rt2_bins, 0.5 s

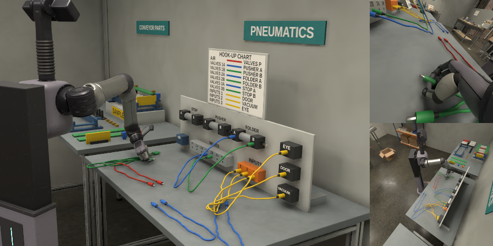R 474 -186 852, 26 -43 -87, -86 -51 0, 3, tips 14 27 90, 16 48 91, 6 38 53, -9 35 47. Base. Camera -1099 -1292 1488, 84 49 -23, 51 -86 1

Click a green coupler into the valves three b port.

0 126 91 155 128 128 114 255 128 128 128 128 128 128 128 128 128 128 128 128 128 128 128
